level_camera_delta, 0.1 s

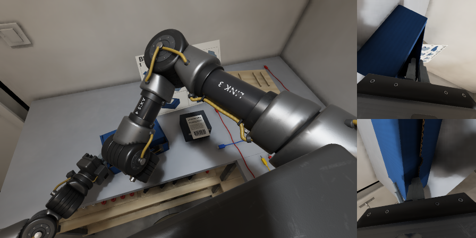R -190 579 248, -45 79 41, 59 61 -53, 0. L -258 571 286, 36 19 91, -11 -96 24, 6. Base. Camera 671, 0 80 60, 100 0 0

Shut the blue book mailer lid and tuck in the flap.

R500498503501500500500 L502505496499501499494 B500500500
